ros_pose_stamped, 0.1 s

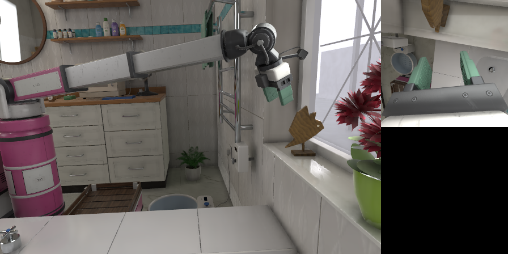R 1023 -442 872, 36 20 -91, 31 -95 -9, 54. Camera 743 -1155 943, 1 98 -20, 100 -2 -4
pose: {position: {x: 1.0233, y: -0.4418, z: 0.8721}, orientation: {x: -0.966, y: -0.147, z: -0.200, w: 0.075}}
gripper: {position: 0.0540}

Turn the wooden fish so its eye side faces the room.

pose: {position: {x: 1.0468, y: -0.4367, z: 0.8709}, orientation: {x: -0.952, y: -0.219, z: -0.204, w: 0.067}}
